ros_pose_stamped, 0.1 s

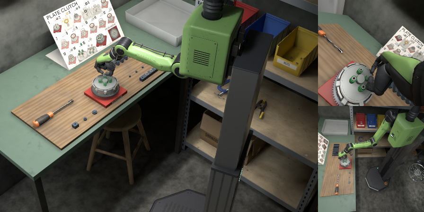R 574 -206 965, 0 0 -100, 99 -15 0, 5, tips 17 32 106, 19 59 109, 7 45 70, -10 42 62. Base. Camera -223 1238 2317, 24 -68 -69, -93 -37 4
pose: {position: {x: 0.5741, y: -0.2057, z: 0.9650}, orientation: {x: -0.757, y: -0.654, z: 0.000, w: 0.002}}
gripper: {position: 0.0045}
thumb: {thumb_x: 0.0174, thumb_y: 0.0324, thumb_z: 0.1063}
index: {index_x: 0.0192, index_y: 0.0591, index_z: 0.1087}
middle: {middle_x: 0.0068, middle_y: 0.0446, middle_z: 0.0699}
ring: {ring_x: -0.0101, ring_y: 0.0415, ring_z: 0.0623}
base: {forward: 0.0000, left: 0.0000, turn_left: 0.000}

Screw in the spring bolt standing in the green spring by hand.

pose: {position: {x: 0.5741, y: -0.2068, z: 0.9651}, orientation: {x: -0.757, y: -0.653, z: 0.001, w: 0.002}}
gripper: {position: 0.0018}
thumb: {thumb_x: 0.0074, thumb_y: 0.0344, thumb_z: 0.1063}
index: {index_x: 0.0272, index_y: 0.0561, index_z: 0.1077}
middle: {middle_x: 0.0068, middle_y: 0.0446, middle_z: 0.0691}
ring: {ring_x: -0.0101, ring_y: 0.0415, ring_z: 0.0615}
